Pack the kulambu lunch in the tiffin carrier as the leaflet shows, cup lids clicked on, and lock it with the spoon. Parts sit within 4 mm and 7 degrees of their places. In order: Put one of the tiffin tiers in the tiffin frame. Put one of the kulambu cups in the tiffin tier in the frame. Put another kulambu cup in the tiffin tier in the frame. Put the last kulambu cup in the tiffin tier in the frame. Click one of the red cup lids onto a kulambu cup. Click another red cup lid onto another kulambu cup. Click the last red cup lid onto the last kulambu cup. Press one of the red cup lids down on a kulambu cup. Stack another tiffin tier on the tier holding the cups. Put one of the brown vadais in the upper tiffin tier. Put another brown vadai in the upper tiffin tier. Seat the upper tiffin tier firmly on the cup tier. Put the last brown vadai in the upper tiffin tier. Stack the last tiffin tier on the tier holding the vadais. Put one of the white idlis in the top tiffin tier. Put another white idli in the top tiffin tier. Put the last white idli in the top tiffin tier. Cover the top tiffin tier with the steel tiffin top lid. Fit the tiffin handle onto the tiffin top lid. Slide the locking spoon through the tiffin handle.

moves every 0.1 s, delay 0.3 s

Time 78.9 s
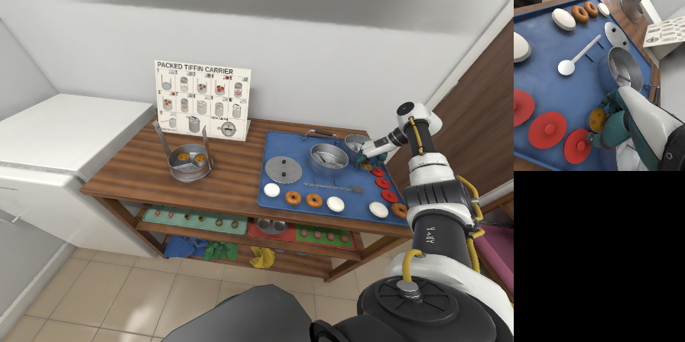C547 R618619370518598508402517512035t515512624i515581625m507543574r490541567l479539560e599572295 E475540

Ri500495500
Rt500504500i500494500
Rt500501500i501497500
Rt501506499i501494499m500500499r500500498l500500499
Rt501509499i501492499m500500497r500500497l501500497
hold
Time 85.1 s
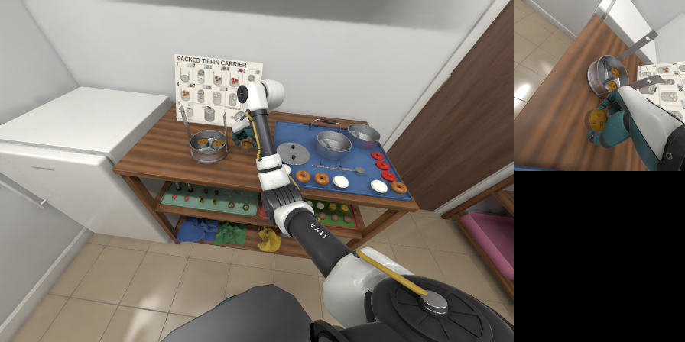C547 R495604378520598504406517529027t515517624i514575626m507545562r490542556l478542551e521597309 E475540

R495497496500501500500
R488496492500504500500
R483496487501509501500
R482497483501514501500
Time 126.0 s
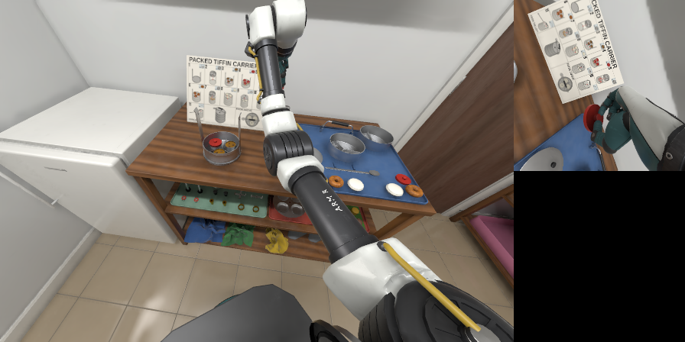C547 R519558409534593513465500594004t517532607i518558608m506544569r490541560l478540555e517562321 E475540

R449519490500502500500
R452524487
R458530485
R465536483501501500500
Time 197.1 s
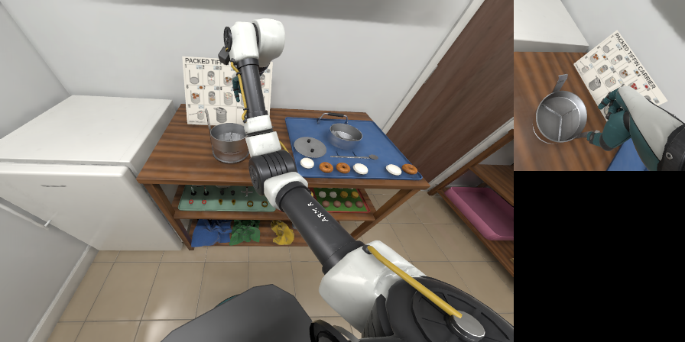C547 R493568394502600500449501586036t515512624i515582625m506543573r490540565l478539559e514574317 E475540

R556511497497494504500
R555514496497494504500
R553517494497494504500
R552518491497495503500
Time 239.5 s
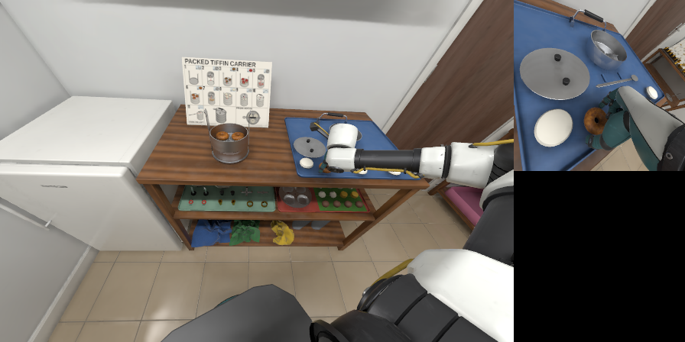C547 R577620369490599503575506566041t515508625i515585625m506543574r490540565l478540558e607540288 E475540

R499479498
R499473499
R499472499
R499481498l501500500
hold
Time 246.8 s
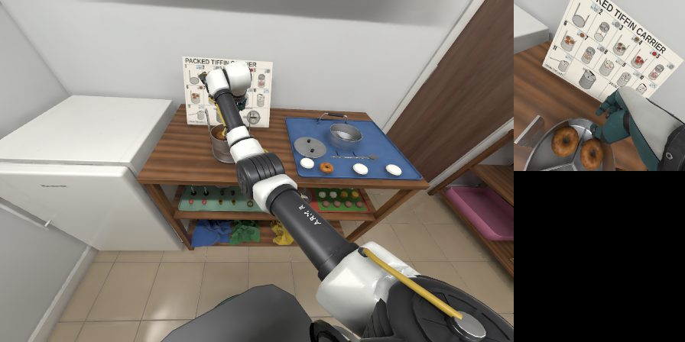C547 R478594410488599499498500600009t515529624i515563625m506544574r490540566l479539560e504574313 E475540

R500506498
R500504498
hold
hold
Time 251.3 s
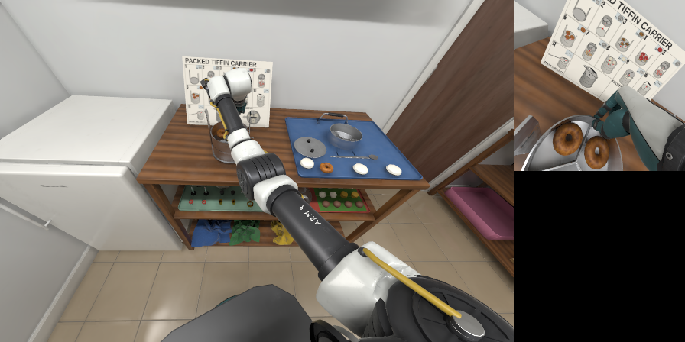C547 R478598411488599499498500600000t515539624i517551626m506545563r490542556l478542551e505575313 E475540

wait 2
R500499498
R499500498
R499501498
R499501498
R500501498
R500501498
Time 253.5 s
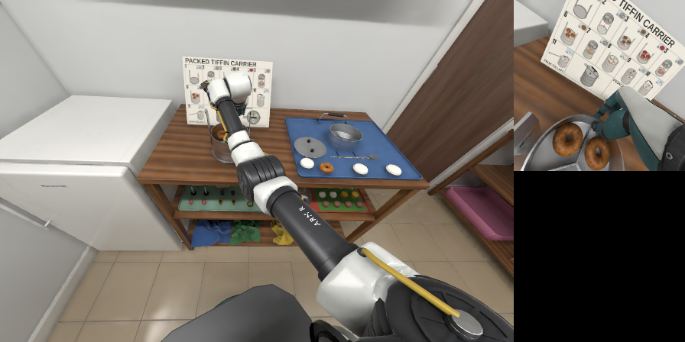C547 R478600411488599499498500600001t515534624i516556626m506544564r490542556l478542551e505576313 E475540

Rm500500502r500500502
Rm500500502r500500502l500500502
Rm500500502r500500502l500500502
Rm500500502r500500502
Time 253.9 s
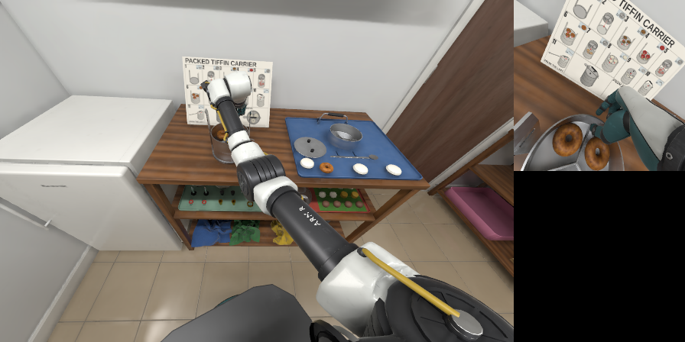C547 R478600411488599499498500600008t515530624i516564625m506543569r490540562l479539557e505576313 E475540

R500493498t500496500i500503500m500500502r500500502
R499483498
R496477489499500500500m500501502
R489480473497500501500
R484491463496501502500
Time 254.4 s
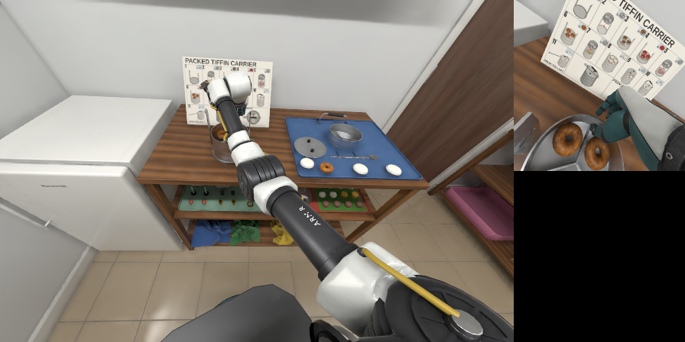C547 R478599411488599499498500600008t515530624i515564625m507542572r490540565l479539560e505575313 E475540

R484503462495501503500
R487513471495500503500
R492518483496500502500
R496515492
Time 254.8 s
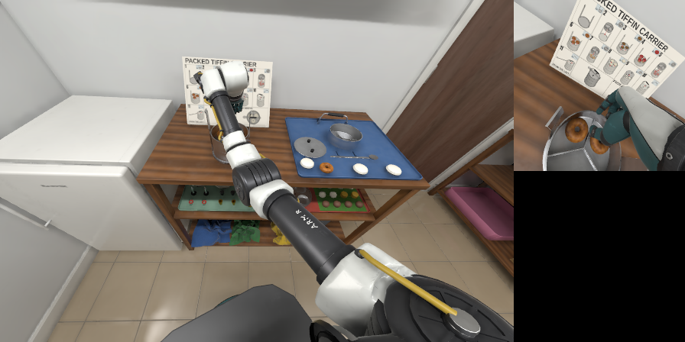C547 R474592402486599497498503600013t515527624i515567625m507543574r490540566l479539560e502579310 E475540

R499507497
R499500498
hold
hold
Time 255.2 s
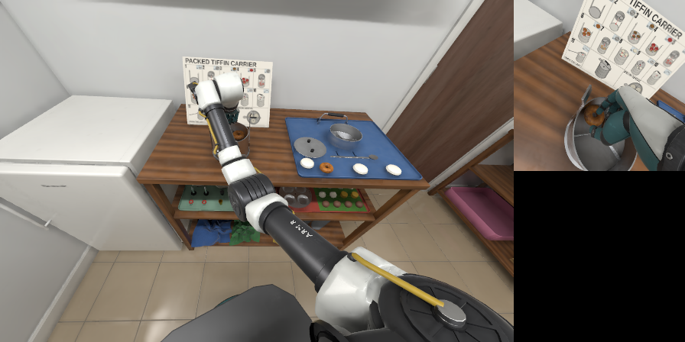C547 R470599394483598492499508600013t515527624i515567625m507543574r490540566l479539560e500586306 E475540

hold
R500502499
R500505499
R500507499
R500505499
R500505498
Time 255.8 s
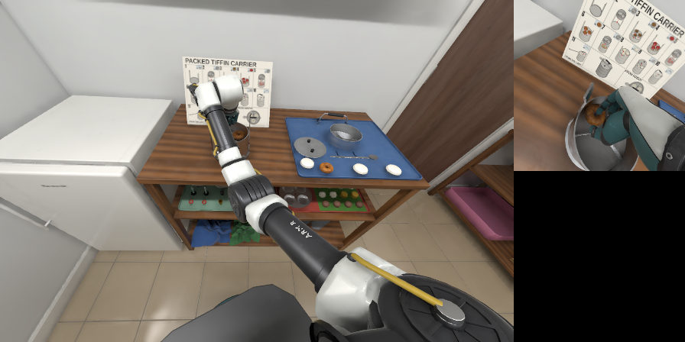C547 R470600394483598492499508600013t515527624i515567625m507543574r490540566l479539560e500586306 E475540

R500505498
Ri499502501
hold
Ri499503501
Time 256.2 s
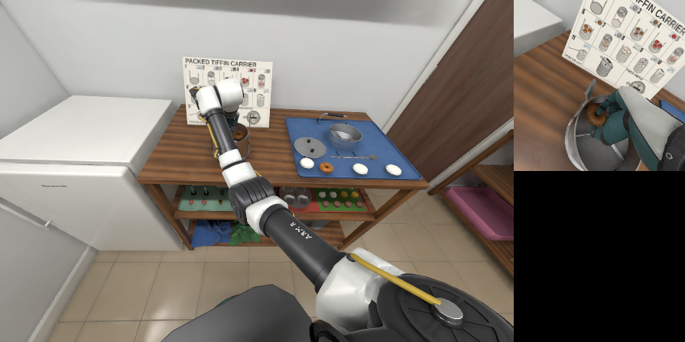C547 R470602395483598492499508600013t515527624i516566625m507543574r490540566l479539560e500588305 E475540

R499505498
Ri499504501
hold
Ri499505501
hold
R500504498i499506501
R500502498
R500500498i499506501
Ri499506501
Ri499506501
hold
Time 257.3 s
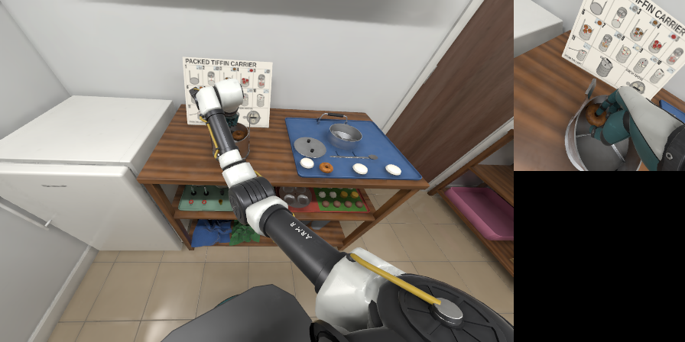C547 R470602395483598492499507600013t515526624i515566625m507543574r490540566l479539560e500588306 E475540

Ri499506501
hold
Ri499505501
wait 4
R500500497i500503501
R500499496
R499500495
R499500495i500501500
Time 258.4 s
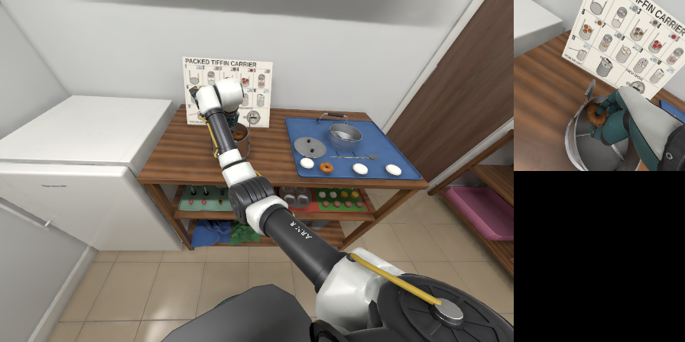C547 R470601395483598492499508600014t515526624i515569626m507543574r490540566l479539560e500587306 E475540

R499500494
R499500494i500498500
hold
Ri500496499
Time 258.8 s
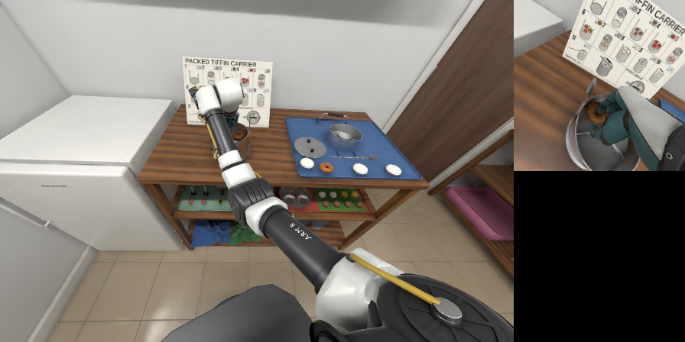C547 R470601394483598492499508600016t515526624i515572626m507543574r490540566l479539560e500588305 E475540

Ri500496499
Ri500496499
hold
hold
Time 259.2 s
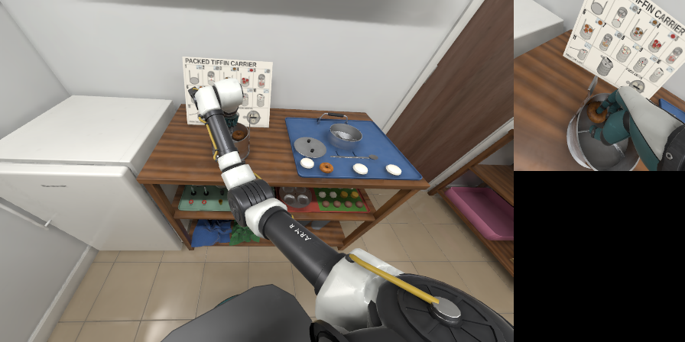C547 R470601393483598492499508600015t515526624i515569626m507543574r490540566l479539560e500589304 E475540

hold
hold
R500492498500502501500t500488500i500513500
R500485498501505501500t500483500i500522499
R500482499503510503500i500518499
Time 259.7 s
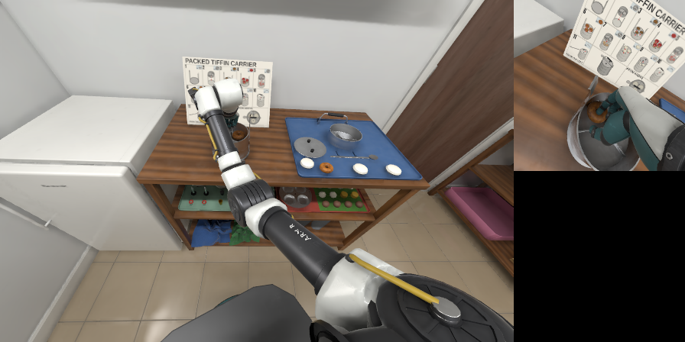C547 R470601393483598492499508600013t515526624i515566625m507543574r490540566l479539560e500589304 E475540

R500485499505514504500i500507500
R501489500505516505500
R500491501505516505500
R500493503505516504500i500499500
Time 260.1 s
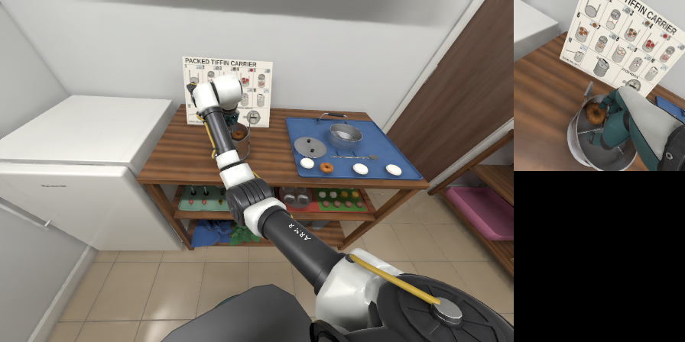C547 R470597392480598495506507600037t515512624i515585625m507543574r490540566l479539560e499588304 E475540

R500495504505516504500
R500497505505516504500
R500498506505516505500
R500502505505516505500
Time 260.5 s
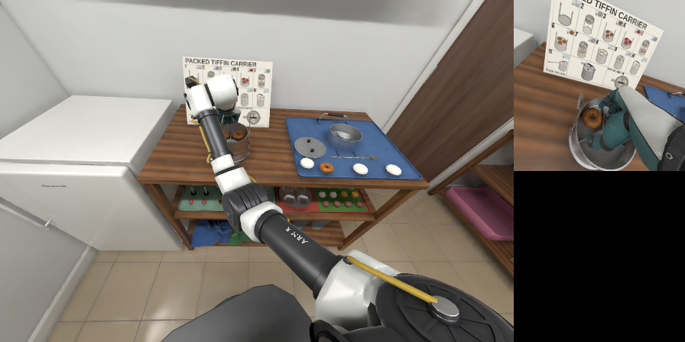C547 R470594394474596507529501596040t515509624i515585625m507543574r490540566l479539560e497589302 E475540

R500505504505514504500
R499504502503509502500
hold
hold
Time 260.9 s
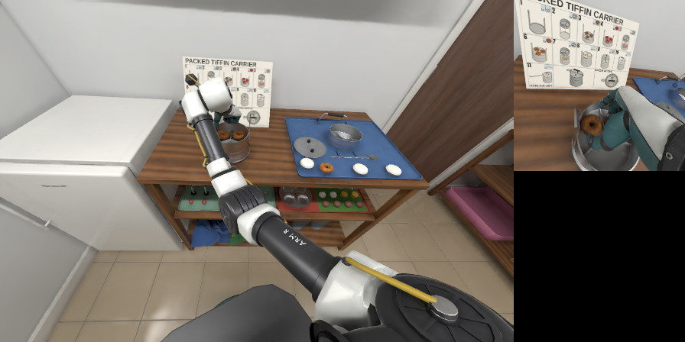C547 R470594397470593520550497586039t515509624i515584625m507543574r490540566l479539560e495590300 E475540

R500498498
hold
hold
hold
R500506499
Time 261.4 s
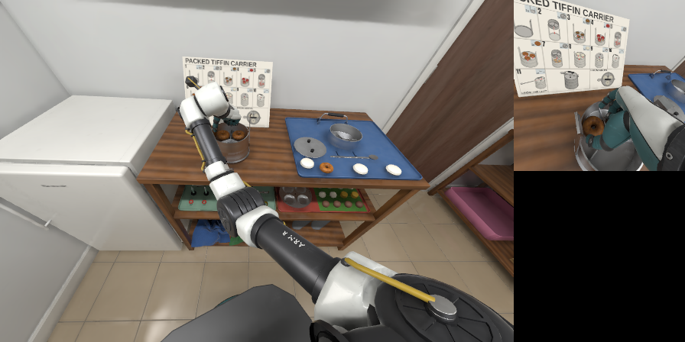C547 R470595398470592525557496582039t515509624i515584625m507543574r490540566l479539560e494590299 E475540

R501513499
R501516499
R500514499
R500513498
R500510498
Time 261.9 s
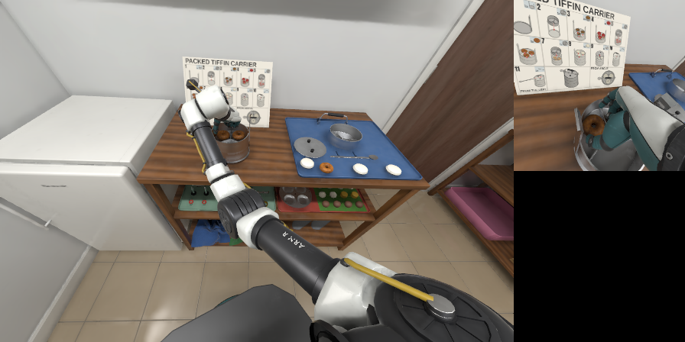C547 R470598398471592525557496582039t515509624i515584625m507543574r490540566l479539560e495592298 E475540

R500506499
R500505499
hold
hold
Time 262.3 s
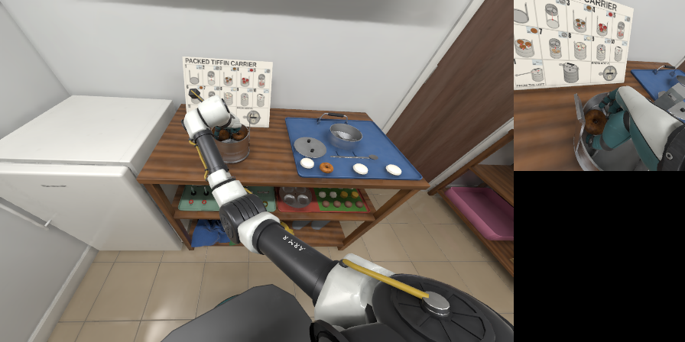C547 R470604398470592525557496582039t515509624i515584625m507543574r490540566l479539560e496595297 E475540

hold
Rt500505500i500495500
hold
Ri500495500
Rt500504500i500495500
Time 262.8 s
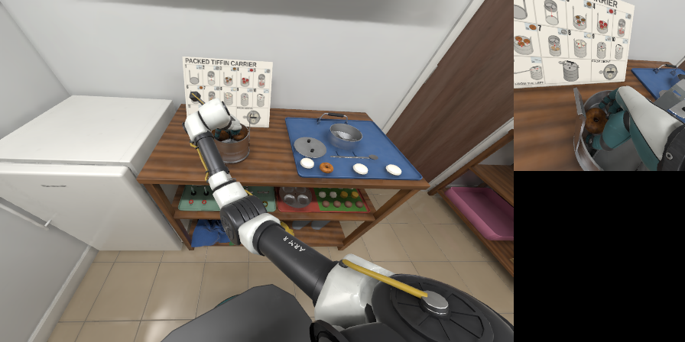C547 R470606398471592525557496582039t515509624i515584625m507543574r490540566l479539560e496596297 E475540

Rt500501500i500497500
Rt501505500i501495500m500500498r500501498l500500498
Rm500500497r500500497
Rt500507500i500494500m500500497l501500497
Rm500500497r500500497
Ri500494499m500500497r500500497l501501498
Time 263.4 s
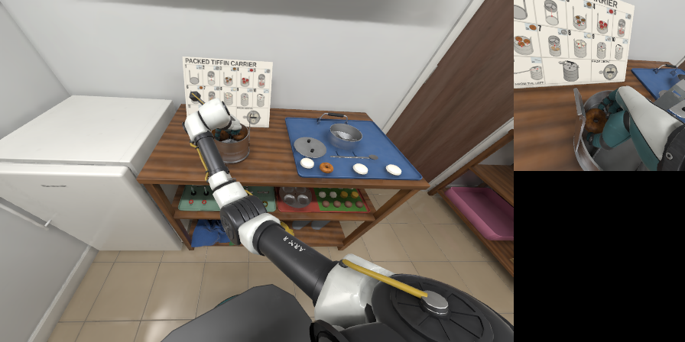C547 R470606398470592525557496582033t515513624i515579625m507543573r490540565l478539559e496596297 E475540

Rm500500497l500500498
hold
R500498497m500501498r500501498l500501498
R500497495
R500498495
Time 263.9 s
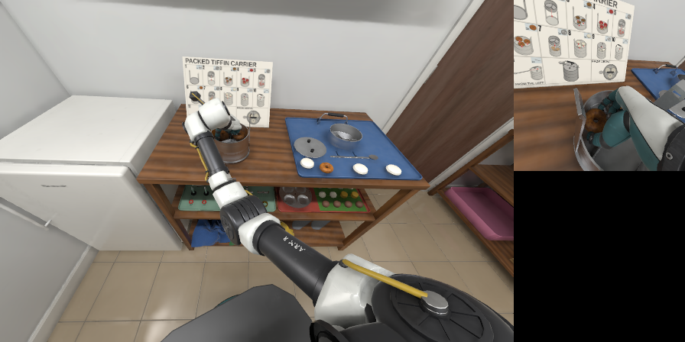C547 R470606398470592525557496582032t515514625i515578625m507544569r490540561l479540556e496596297 E475540

R500498495
hold
hold
R499499499
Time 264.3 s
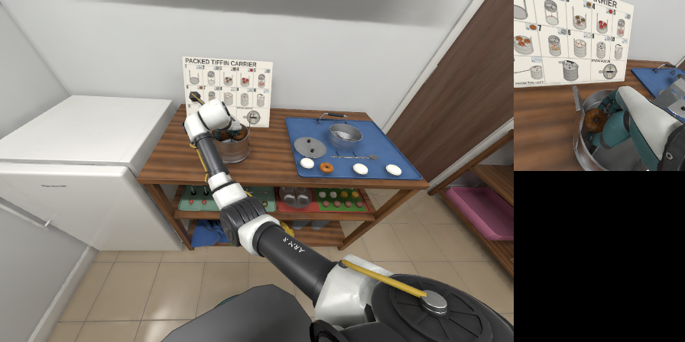C547 R471606397471592525557496582032t515514625i515578625m507545567r490541559l479541554e496596296 E475540

hold
hold
Rt500505500i501496500r500501500
Rt500502500i500499500r500501500
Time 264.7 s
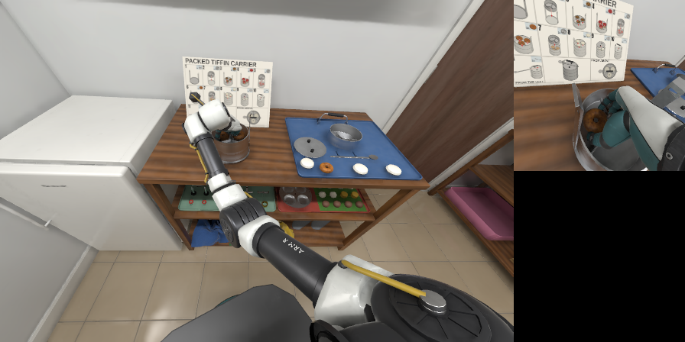C547 R471606397471592525557496582032t515514625i515578625m507545567r490541559l479541554e496597295 E475540

Rt500499500i500501500r500499500
Rt500496500i500503500r500499500
Rt500495500i500504500
hold
Rt500499500m500499503r500500502l500500502
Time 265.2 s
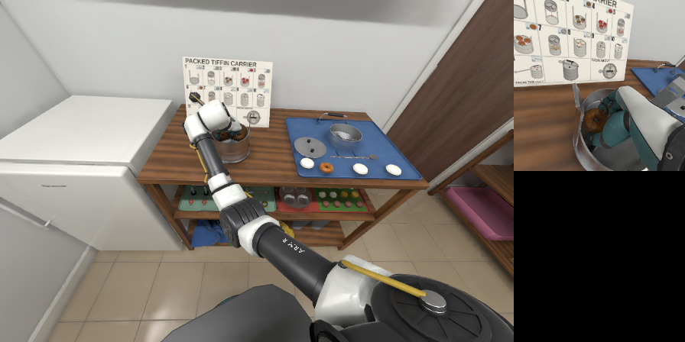C547 R470606397470592525557496582034t515513625i515580625m507545567r491541559l479541554e496597296 E475540

Ri500501500m500499505r500499503
Rm500499505r500498503
Rm500500504r500500502l500500502
Rr500500502
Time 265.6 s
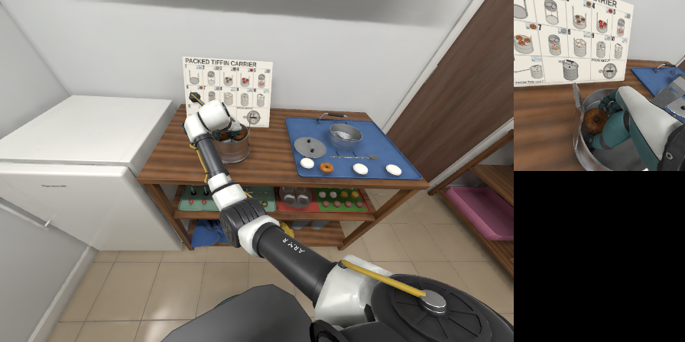C547 R470606397471592525557496582039t515509625i515583625m507544568r491540560l478541555e496597296 E475540

Rm500500502
Rr500500502l500500501
R500496498r499501503l501498503
R500487498
R500477499t500499500i500501500l500499501
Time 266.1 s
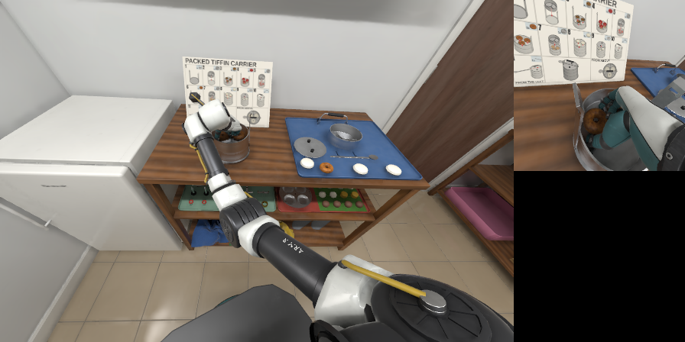C547 R470606397471592525557496582038t515510625i515583625m507543574r491539564l478541557e496597295 E475540

R500469499500497498500
R500467499500494496500
R502472500501490493500
R504482500501487490500l501500500
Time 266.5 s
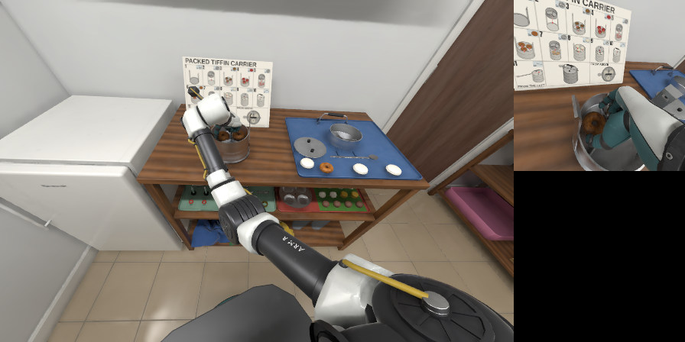C547 R471600397471592525557496582039t515510625i515584625m507543574r490540566l479539559e495595296 E475540

R505489500501485489500
R506491500501485489500
R507492501501485489500
R507493501501485489500
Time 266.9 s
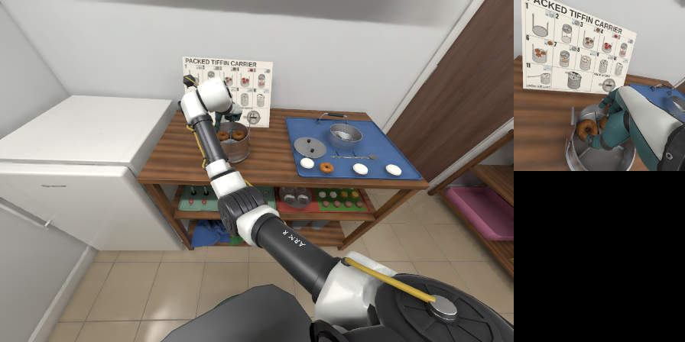C547 R472591397476595522545491589039t515509625i515584625m507543574r490540566l478539559e495590300 E475540

R506495500501485489500
R506496500501485489500
R507497500501485489500
R507497500501485489500
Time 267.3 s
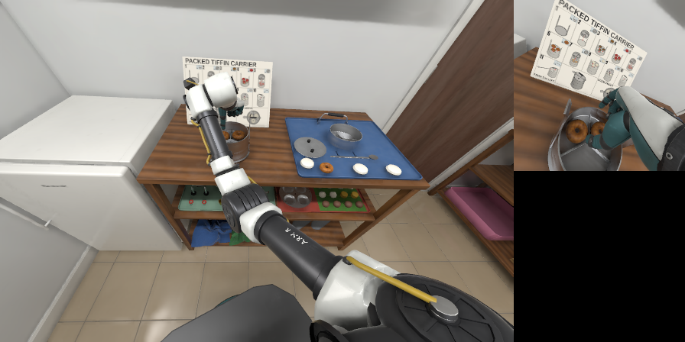C547 R475589398489598519519484597040t515509625i515584625m507543574r490540566l479539559e497590301 E475540

R507498499501485489500
R507498499501485489500
R507499500501486489500
R506501500501485489500
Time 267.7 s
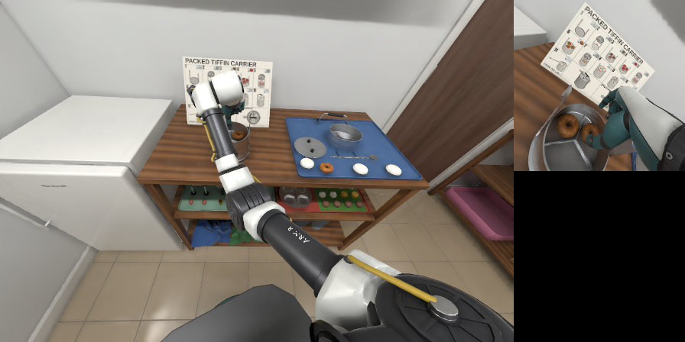C547 R479588398501598519495481598040t515509625i515584625m507543574r490540566l479539559e499590303 E475540

R506502499501485489500
R507503499501485489500
R506505499500485489500
R505507499500485489500
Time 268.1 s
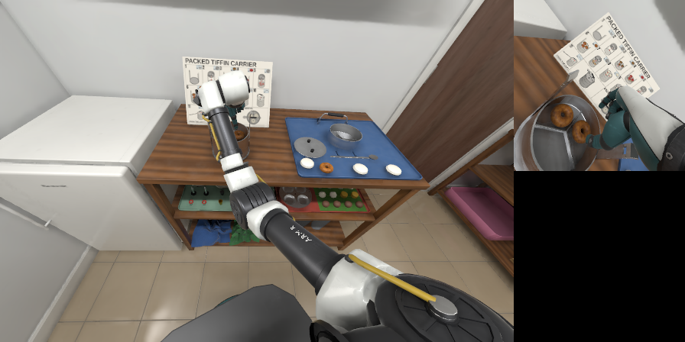C547 R482589399513597521470483594040t515509625i515584625m507543574r490540566l479539559e501591304 E475540

R503510499501486489500
R502511499501487490500
R501506498501492494500
R500501498
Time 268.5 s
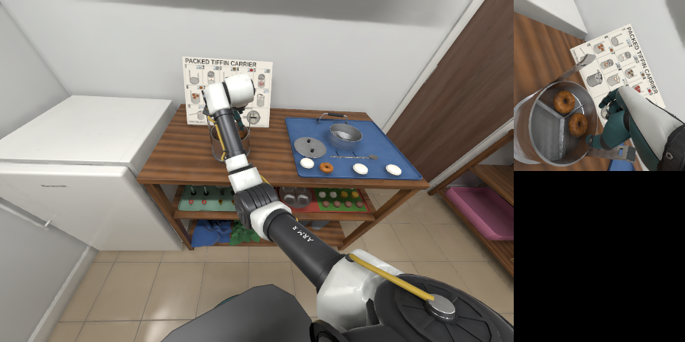C547 R485592399523594526448489585040t515509625i515584625m507543574r490540566l479539559e504592304 E475540

hold
hold
hold
R500506499
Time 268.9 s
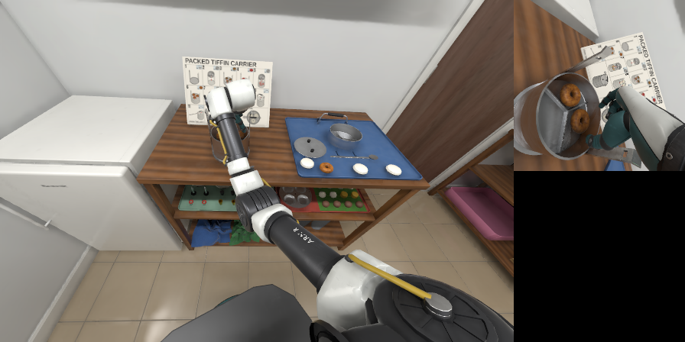C547 R486595399527592529440493580040t515509625i515584625m507543574r490540566l479539559e504594303 E475540

R500513499
R500517499
R500514499500500500500
R500513499
R499510499
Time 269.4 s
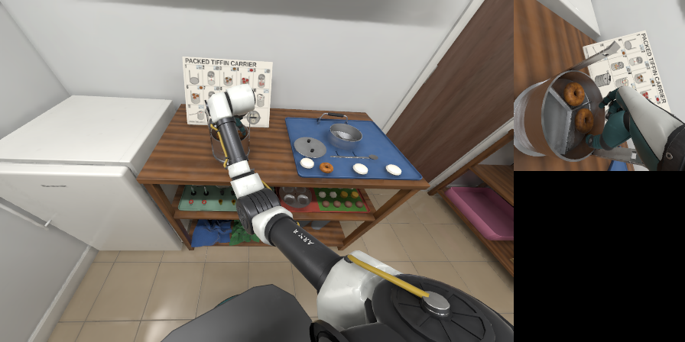C547 R486599399527592529440493580040t515509625i515584625m507543574r490540566l479539559e505596303 E475540

R499507498
R499505498
hold
hold
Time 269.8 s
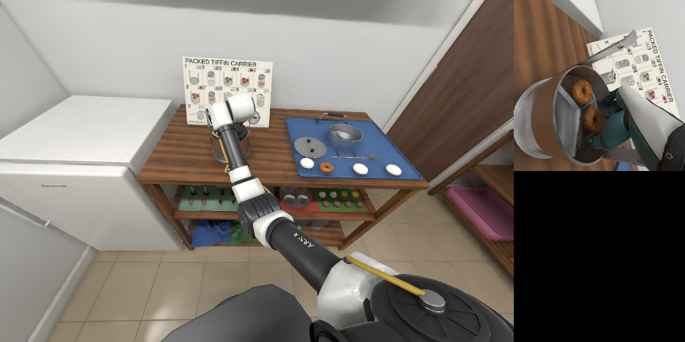C547 R486605399527592529440493580040t515509625i515584625m507543574r490540566l479539559e506598301 E475540

hold
Rt500504500i500495500
R500498499
Ri500495500
Rt500503500i500495500
Rt500500499i500498500
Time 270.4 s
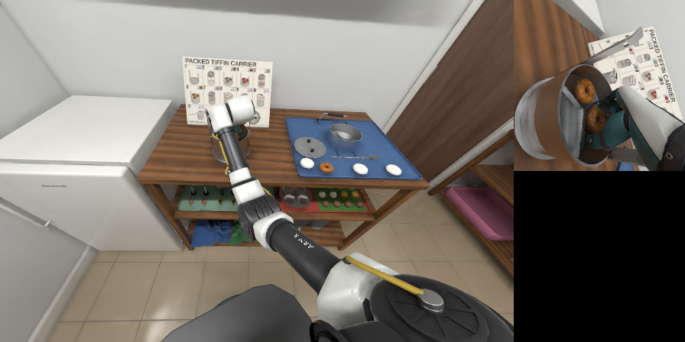C547 R486606399527592529440493580039t515509625i515583625m507543574r490540566l479539559e506599300 E475540

Rt500505500i501495500m500500498r500500498l500500499
Rm500500497r500500497l500500497
Rt501507500i501494500m500500497
Rt500506499i500494499m500500497r500500497
Rt500506499m500500497r500500497l501501498
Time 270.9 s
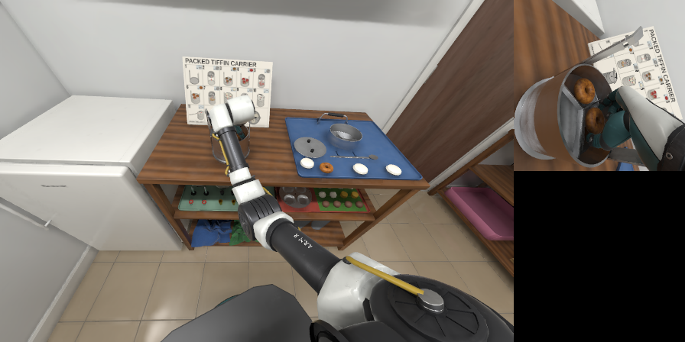C547 R486606399527592529440493580034t515512624i515579625m507543574r490540566l479539559e506599300 E475540

Ri500494499m500500497l501501498
Rm500500497r500501497l500501498
R499497497
R499496496
